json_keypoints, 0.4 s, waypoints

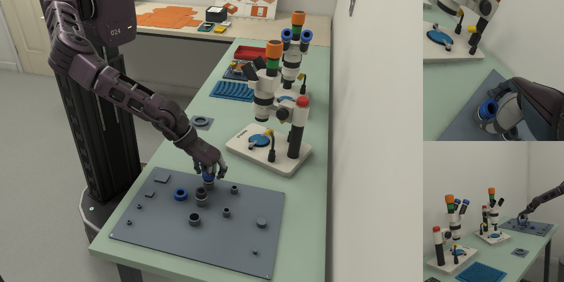R 638 -198 55, 1 5 -100, 94 35 2, 43, tips 12 11 105, 20 67 106, 5 67 105, -9 34 54, -18 33 49. Base. Camera 1045 -743 651, -48 65 -59, 81 59 0
{"arm": {"points": [637.1, -203.9, 174.9, 608.3, -209.5, 54.3, 667.7, -187.0, 55.8], "thumb": [12.4, 11.3, 104.7], "index": [19.8, 67.4, 105.9], "middle": [5.3, 67.5, 105.3], "ring": [-8.5, 34.1, 54.1], "little": [-18.4, 32.6, 48.6]}, "base": [0.0, 0.0, 0.000]}

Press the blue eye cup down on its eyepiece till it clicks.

{"arm": {"points": [638.4, -198.8, 190.8, 607.0, -209.9, 71.3, 666.1, -187.6, 70.4], "thumb": [12.3, 11.6, 104.7], "index": [19.7, 67.2, 105.9], "middle": [5.3, 67.7, 105.3], "ring": [-8.5, 34.2, 55.4], "little": [-17.4, 32.5, 49.2]}}
